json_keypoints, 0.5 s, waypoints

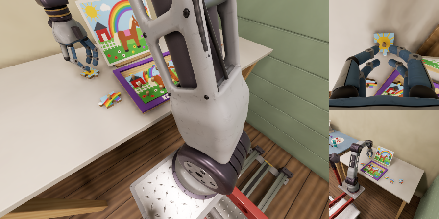R 844 136 57, 0 0 -100, 45 -89 0, 20, tips 18 -18 147, 18 18 146, -18 18 146, -18 -18 147. Base. Camera 301 146 328, 49 -36 -79, -59 -81 0
{"arm": {"points": [844.3, 135.8, 176.7, 835.6, 153.3, 56.7, 853.4, 117.7, 56.8], "thumb": [18.3, -17.8, 146.8], "index": [18.4, 17.9, 146.3], "middle": [-18.4, 17.9, 146.3], "ring": [-18.4, -18.2, 146.6]}, "base": [0.0, 0.0, 0.000]}

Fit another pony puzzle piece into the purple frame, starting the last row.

{"arm": {"points": [844.4, 135.8, 144.7, 837.8, 148.9, 24.7, 851.2, 122.1, 24.8], "thumb": [18.3, -11.8, 146.8], "index": [18.4, 13.9, 146.3], "middle": [-18.4, 13.9, 146.3], "ring": [-18.4, -13.2, 146.6]}, "base": [0.0, -0.1, 0.000]}
